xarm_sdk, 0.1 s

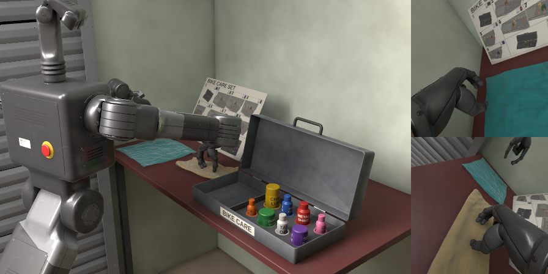R 576 -123 16, 5 -1 -100, 22 98 1, 46, tips 15 16 124, 24 77 125, 6 77 125, -10 41 66, -21 39 60. L 649 261 123, 15 -4 -99, -99 -4 -15, 40, tips 15 -19 124, 23 -74 125, 6 -75 125, -10 -40 66, -21 -39 59. Base. Camera -780 -1042 736, 77 53 -34, 56 -83 -2
right.set_servo_cartesian([576.4, -122.9, 15.7, 179.7, 2.9, 167.2])
right.set_gripper_position(406)
right.move_thumb(15.1, 16.2, 124.1)
right.move_index(23.7, 76.9, 125.5)
right.move_middle(6.5, 77.2, 125.2)
right.move_ring(-9.8, 40.6, 65.9)
right.move_little(-21.3, 38.6, 60.0)
left.set_servo_cartesian([649.1, 261.2, 122.8, -171.6, -2.8, -88.1])
left.set_gripper_position(356)
left.move_thumb(15.3, -19.5, 124.0)
left.move_index(23.4, -74.5, 125.1)
left.move_middle(6.5, -74.8, 124.9)
left.move_ring(-9.9, -40.1, 65.9)
left.move_little(-21.4, -38.7, 59.5)
base.move(0.0, 0.0, 0.0)

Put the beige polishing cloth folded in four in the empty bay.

right.set_servo_cartesian([576.3, -123.5, 13.7, 179.9, 2.9, 167.2])
right.set_gripper_position(342)
right.move_thumb(15.1, 22.2, 124.1)
right.move_index(23.8, 71.9, 125.5)
right.move_middle(6.5, 72.3, 125.2)
right.move_little(-21.1, 38.6, 60.0)
left.set_servo_cartesian([649.5, 261.1, 122.6, -171.6, -2.8, -88.1])
left.set_gripper_position(354)
left.move_thumb(15.2, -19.1, 124.1)
left.move_index(23.9, -74.6, 125.0)
left.move_middle(6.5, -75.5, 124.8)
left.move_ring(-9.9, -40.2, 65.2)
left.move_little(-20.9, -38.9, 59.2)
